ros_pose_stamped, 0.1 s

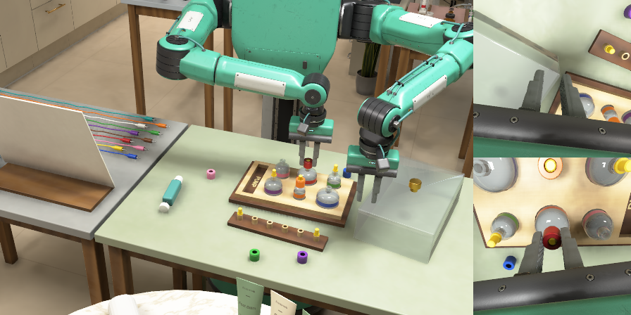R 507 133 92, 1 0 -100, 2 -100 0, 23. L 703 287 138, 0 0 -100, 1 -100 0, 22. Base. Camera 1887 216 959, -83 -17 -53, -21 98 1
right_pose: {position: {x: 0.5072, y: 0.1326, z: 0.0917}, orientation: {x: 1.000, y: 0.011, z: 0.003, w: 0.000}}
right_gripper: {position: 0.0226}
left_pose: {position: {x: 0.7032, y: 0.2865, z: 0.1379}, orientation: {x: -1.000, y: -0.005, z: -0.002, w: 0.001}}
left_gripper: {position: 0.0219}
base: {forward: 0.0000, left: 0.0000, turn_left: 0.000}

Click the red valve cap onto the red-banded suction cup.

right_pose: {position: {x: 0.5074, y: 0.1324, z: 0.0842}, orientation: {x: 1.000, y: 0.011, z: 0.003, w: 0.000}}
right_gripper: {position: 0.0101}
left_pose: {position: {x: 0.7032, y: 0.2865, z: 0.1378}, orientation: {x: -1.000, y: -0.005, z: -0.002, w: 0.001}}
